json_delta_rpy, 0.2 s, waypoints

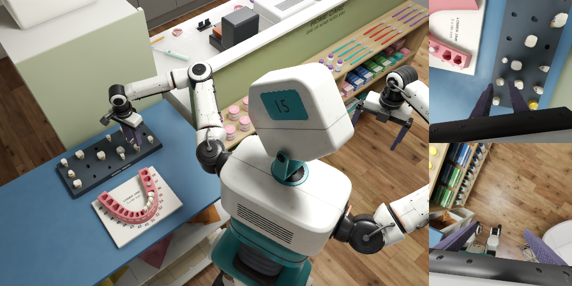R 412 -155 293, 0 0 -100, 0 -100 0, 128. L 85 659 99, 1 -1 -100, -1 100 -1, 39. Base. Camera -471 -140 1235, 50 35 -79, 54 -84 -4

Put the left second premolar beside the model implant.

{"right": {"position": {"x": -0.1, "y": 0.0, "z": 0.0}}, "left": {"position": {"x": -1.2, "y": -0.8, "z": -13.0}, "rotation": {"roll": 0.6, "pitch": 0.4, "yaw": -1.5}}}
